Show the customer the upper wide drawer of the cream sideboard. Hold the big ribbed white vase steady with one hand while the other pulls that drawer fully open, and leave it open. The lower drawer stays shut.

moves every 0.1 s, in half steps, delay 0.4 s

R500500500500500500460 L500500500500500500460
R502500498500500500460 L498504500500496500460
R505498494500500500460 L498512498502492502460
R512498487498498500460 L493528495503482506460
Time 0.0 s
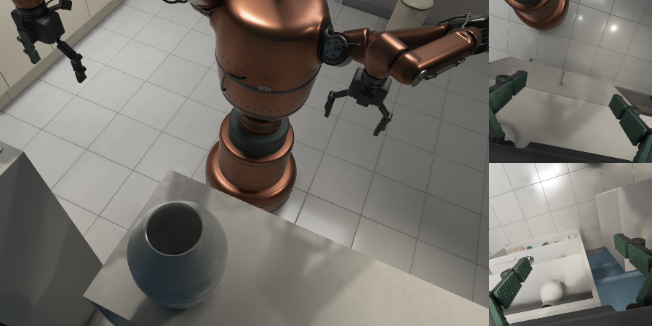C556 R388689444500600500591500459138e468638480 L595711427500600500591500458138e669660470

R519496476498498502460 L489546491505470511460
R528494463498496502460 L485562486506460515460
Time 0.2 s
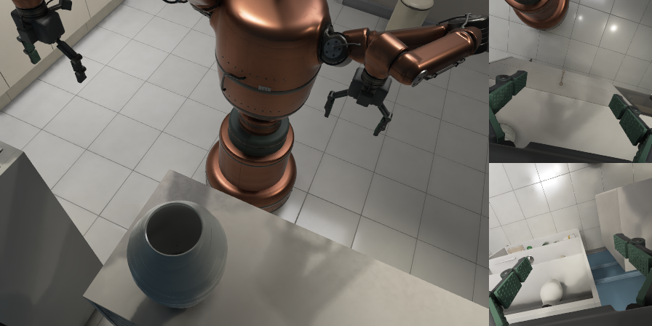C556 R388689444500600500591500459137e468638480 L595711427500600500591500458137e669660470

R538490452496494504460 L484570484506454517460
R543488442496492504460 L482574484506450519460
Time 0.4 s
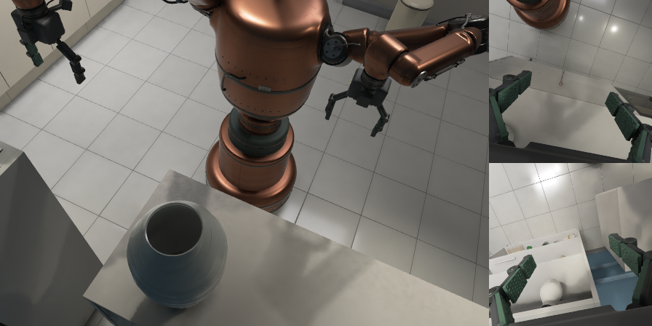C556 R388689444500600500591500459122e468638480 L595712427500600501592501460124e669660470

R547488439494492503462 L482576484506450519460
R547488437493492505500e531502493 L482574484504450521460
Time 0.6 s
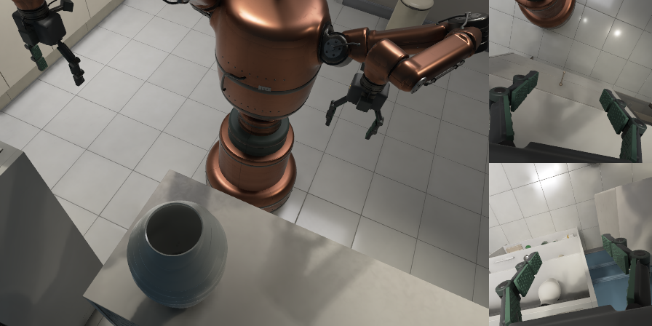C556 R389689442500600499591500459104e469638480 L594715427497600502595504468106e669659471

R550488435493492505500 L484574484504450521500
R550488435491492505500 L484572484504450521500
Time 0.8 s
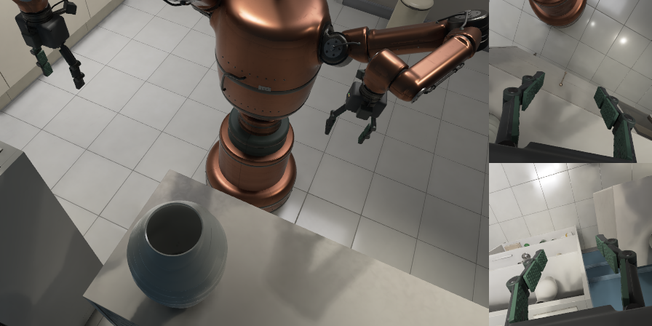C556 R392688438499600498592500461086e471639479 L592721425492600503598508480088e669658472

R549486437491494505500 L486572484504450521500
R547486437491494505500 L486572484503450523500
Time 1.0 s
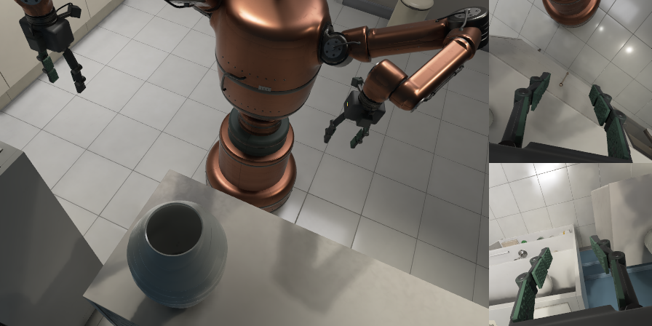C556 R396687433498600497593501463068e473639478 L591727424487599503599514494069e669657474

R547488437491494505500 L486572484503452523500
R549488437491492505500 L488572485503452523500
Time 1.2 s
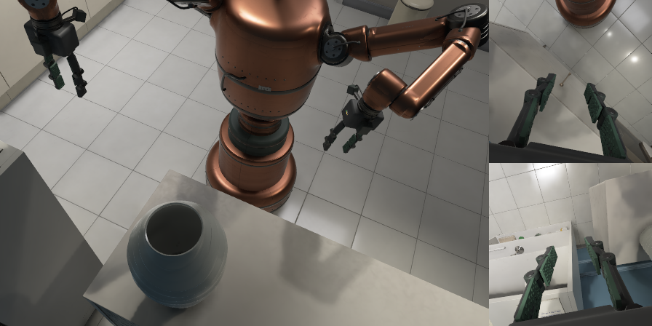C556 R400686428496600495594502465053e476640478 L590733423481598502598519507051e669656475

R549488437491492505500e525504497 L488570485503452523500
R550486435491492507500 L488570485503450523500
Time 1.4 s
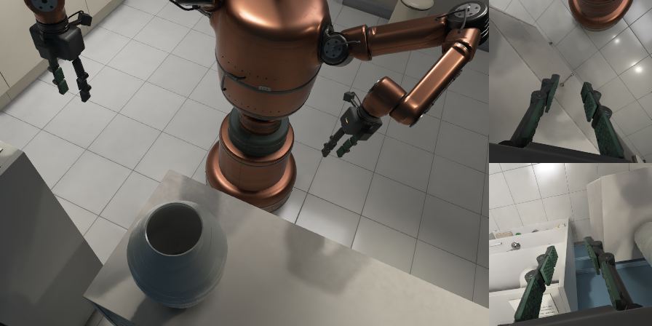C556 R404685423495600493594502466053e478640477 L588738421475597501595524521043e669656476

R549486437489492507500 L487568486501450522500
R549488437489492507500 L489568487501450522500
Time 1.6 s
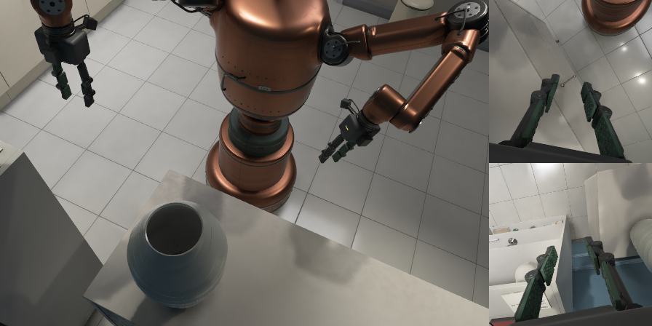C556 R407684418494599491595503468053e480641476 L587744420470595498590529533043e669655477

R549488437489492507500 L489568487501452524500
R549488437489492507500 L492566485503452525500
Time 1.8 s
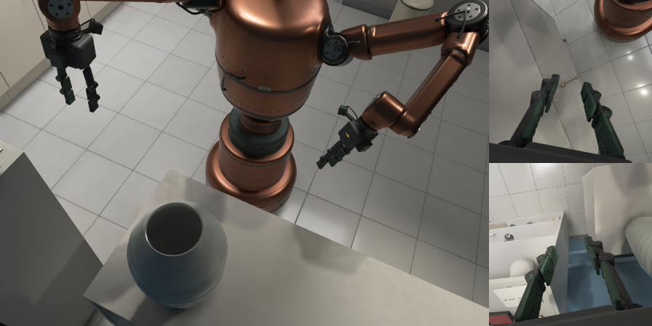C556 R411683413492599488595504470053e483642476 L586750419464593495583534545043e669655477

R549488437489492507500 L492566485503452525500
R551488437489492507500 L492566485503452525500
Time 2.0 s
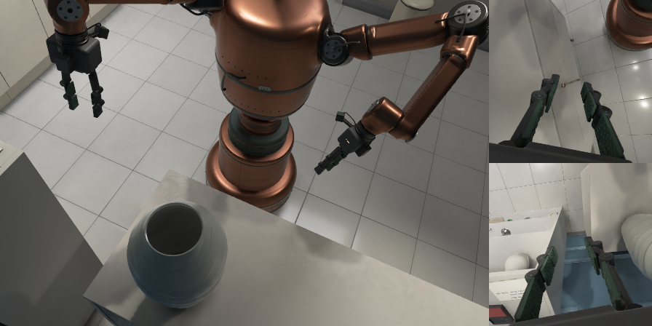C556 R415682408491599486596505472053e484642476 L585755417460591491574538556043e669656476

R549488437489492509500 L491566487501452524500
R551488437487492509500e523506497 L493564487501452524500
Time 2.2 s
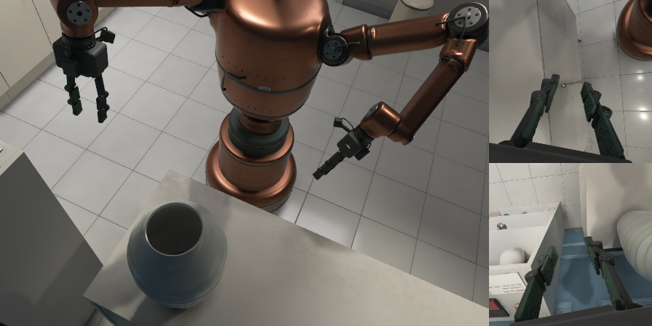C556 R419681403489598483596506473053e487643475 L585761416456588486563542565043e670656476

R549490437487492509500 L493564487503454525500
R551488437487492509500 L495564487503454525500
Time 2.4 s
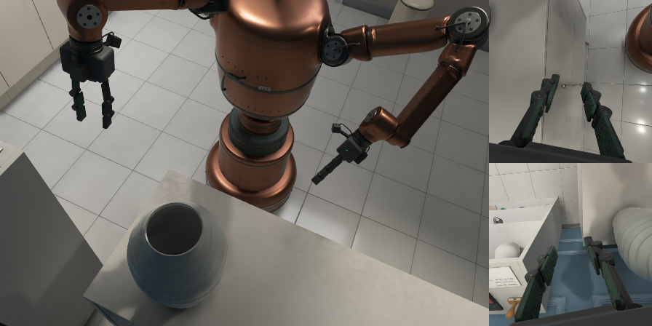C556 R423680398488597480597507475053e488644474 L584766415452586481551545573043e670658474

R551488439487490509500 L495562487503454527500
R551490437487490509500 L495562487503452527500
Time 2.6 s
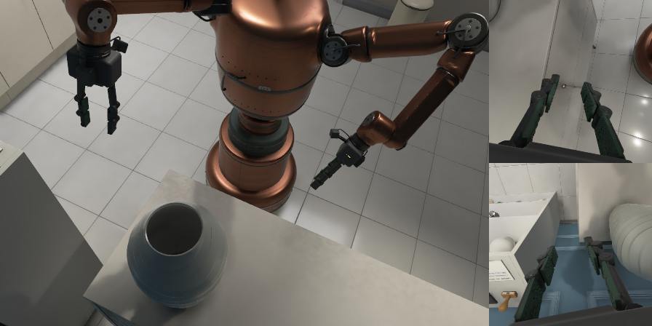C556 R427679393486596477597509477053e490645474 L583771414449582475538548579043e671661472

R549490437487492509500 L497560488503452527500
R549490437487492511500 L497560488503454527500
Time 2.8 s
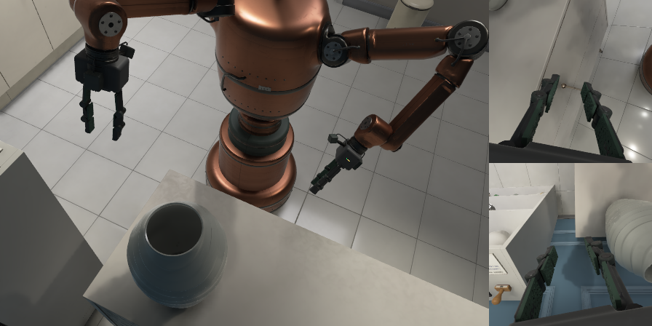C556 R431679388484595474597510479053e492645474 L583776413447579469525549584043e671664469

R549492437487492511500 L499562488505454527500
R551492437485490510500 L499562488505454527500
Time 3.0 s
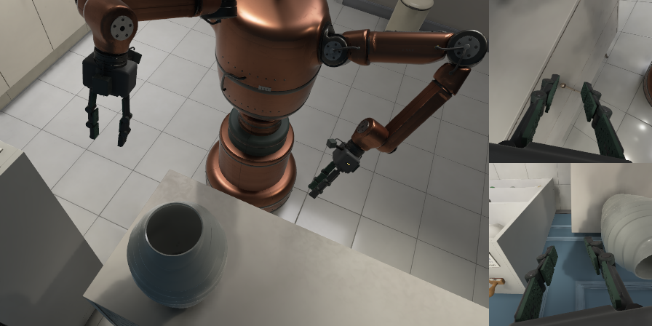C556 R435678383482594470597512481053e493646473 L582781412446576463511550586043e673669467

R551492437485490510500 L499560488505454527500
R551492437485492510500 L499560490505454527500
